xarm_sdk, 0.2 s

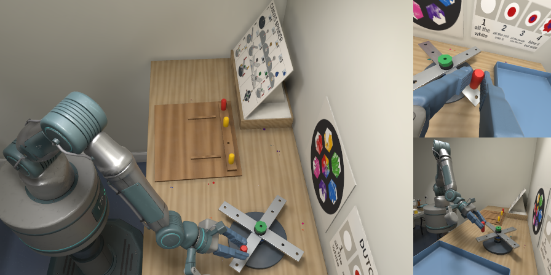R 655 -261 162, 82 -5 -57, -7 -100 -1, 20. Base. Camera 547 -657 1260, 0 60 -80, 100 0 0
arm.set_servo_cartesian([655.3, -261.4, 162.5, -179.0, -55.1, -4.9])
arm.set_gripper_position(190)
base.move(0.0, 0.0, 0.0)

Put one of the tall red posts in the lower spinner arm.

arm.set_servo_cartesian([656.1, -280.1, 148.7, -179.8, -55.0, -6.0])
arm.set_gripper_position(4)
